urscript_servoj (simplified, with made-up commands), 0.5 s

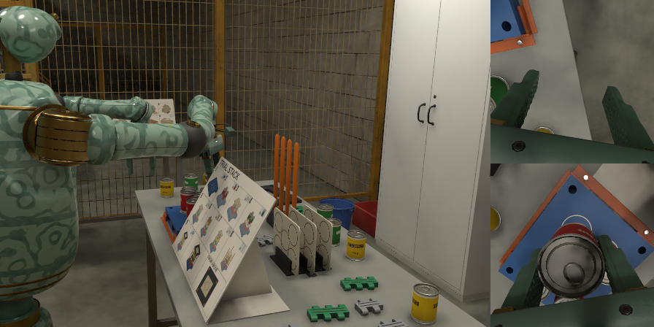R joints 86 5 -70 56 108 -131 -22, 599 -92 182, 8 -19 -98, -91 -42 0, 52. L joints 91 37 -88 92 121 -109 128, 514 187 159, 1 0 -100, -61 79 0, 66. Torso joints 360. Base. Camera -359 -1138 563, 70 67 -23, 69 -72 1
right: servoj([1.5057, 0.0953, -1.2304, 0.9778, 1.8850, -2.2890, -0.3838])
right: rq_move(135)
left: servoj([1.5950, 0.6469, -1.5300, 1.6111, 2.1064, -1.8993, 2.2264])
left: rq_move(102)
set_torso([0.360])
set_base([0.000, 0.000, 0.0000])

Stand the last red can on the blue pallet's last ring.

right: servoj([1.4281, 0.0924, -1.2361, 0.9704, 1.7682, -2.1898, -0.4451])
right: rq_move(161)
set_base([0.000, 0.000, -0.0001])
